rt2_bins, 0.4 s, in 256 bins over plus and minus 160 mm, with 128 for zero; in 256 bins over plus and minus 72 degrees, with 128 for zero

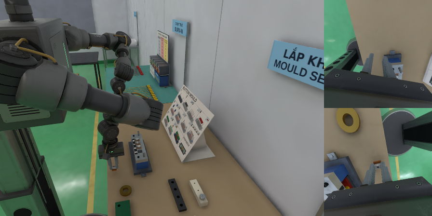R 248 8 46, 0 0 -100, -100 4 0, 17. L 319 274 144, 0 0 -100, 93 -36 0, 26. Base. Camera 274 -735 728, 25 85 -46, 96 -28 0

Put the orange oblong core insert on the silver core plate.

0 156 135 190 128 128 128 237 128 128 128 128 128 128 194 128 128 128
